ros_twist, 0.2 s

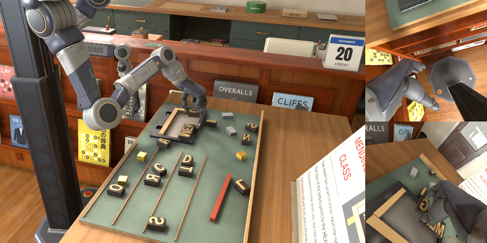R 484 -31 78, 2 -1 -100, 100 -1 2, 24, tips 15 20 124, 15 72 125, 6 45 62, -10 43 56, -22 42 51. L 164 126 -10, -52 -22 -82, -84 -4 54, 96, tips 15 12 123, 21 -106 124, 4 -106 125, -13 -107 122, -28 -104 102. Base. Camera 492 -1079 645, -4 86 -51, 100 7 3

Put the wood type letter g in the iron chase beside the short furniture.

right_twist: {linear: {x: 0.008, y: 0.164, z: -0.029}, angular: {x: -0.01, y: -0.01, z: -0.66}}
right_gripper: {position: 0.008}
right_thumb: {thumb_x: 0.000, thumb_y: 0.000, thumb_z: 0.000}
right_index: {index_x: 0.000, index_y: 0.000, index_z: 0.000}
right_middle: {middle_x: 0.000, middle_y: 0.000, middle_z: 0.000}
right_ring: {ring_x: 0.000, ring_y: 0.000, ring_z: 0.000}
right_little: {little_x: 0.000, little_y: 0.000, little_z: 0.000}
left_twist: {linear: {x: 0.001, y: 0.003, z: -0.001}, angular: {x: 0.00, y: 0.00, z: 0.00}}
left_gripper: {position: 0.096}
left_thumb: {thumb_x: 0.000, thumb_y: 0.000, thumb_z: 0.000}
left_index: {index_x: 0.000, index_y: 0.000, index_z: 0.000}
left_middle: {middle_x: 0.000, middle_y: 0.000, middle_z: 0.000}
left_ring: {ring_x: 0.000, ring_y: 0.000, ring_z: 0.000}
left_little: {little_x: 0.000, little_y: 0.000, little_z: 0.000}
cmd_vel: {linear: {x: 0.000, y: 0.000}, angular: {z: 0.00}}
